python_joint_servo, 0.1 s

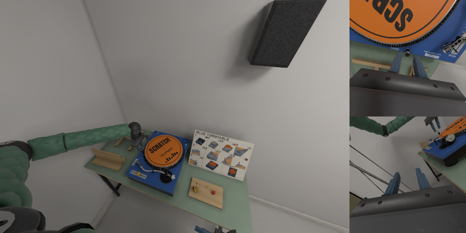R joints -47 28 -13 130 -70 49 99, 225 -67 203, 24 97 0, 88 -22 -43, 42. L joints 48 61 -74 109 64 -76 -52, 646 370 169, 0 0 -100, -99 17 0, 30. Torso joints 934. Base. Head 9 39. Camera 140 17 925, 77 12 -63, 16 -99 0
right.servo_j([-0.812, 0.495, -0.235, 2.261, -1.222, 0.858, 1.722])
right.gripper.move(0.042)
left.servo_j([0.833, 1.071, -1.291, 1.894, 1.118, -1.322, -0.912])
left.gripper.move(0.030)
torso.move(0.934)
base.move(0.000, 0.000, 0.000)
head.move(0.160, 0.674)

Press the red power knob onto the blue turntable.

left.servo_j([0.844, 1.064, -1.292, 1.919, 1.116, -1.346, -0.921])
left.gripper.move(0.044)
head.move(0.158, 0.674)
